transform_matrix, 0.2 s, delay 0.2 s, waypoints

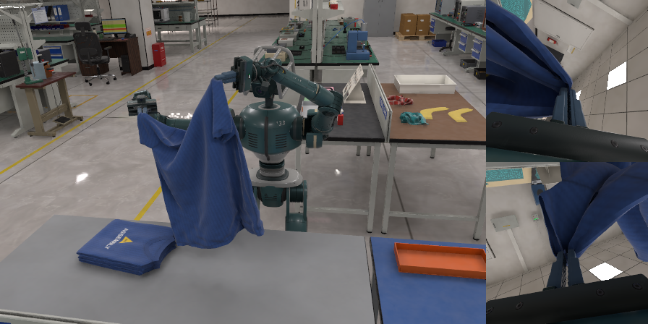R 487 -417 1413, 92 38 -7, -38 92 0, 5. L 558 -96 1567, 72 -69 -2, 16 14 98, 2. Base. Camera 1876 243 1875, -89 -18 -41, -18 98 -4
right matrix: -0.062 -0.384 0.921 0.487 -0.029 0.924 0.382 -0.417 -0.998 -0.003 -0.069 1.413; gripper: 0.005
left matrix: 0.674 0.158 0.721 0.558 0.707 0.142 -0.692 -0.096 -0.212 0.977 -0.016 1.567; gripper: 0.002
base: 0.000 0.000 0.000

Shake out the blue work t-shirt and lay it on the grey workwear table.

right matrix: -0.086 -0.487 0.869 0.456 -0.048 0.873 0.485 -0.361 -0.995 0.000 -0.099 1.333; gripper: 0.007
left matrix: 0.729 0.076 0.680 0.554 0.676 0.069 -0.733 -0.127 -0.103 0.995 -0.001 1.592; gripper: 0.000
base: -0.001 0.000 0.000
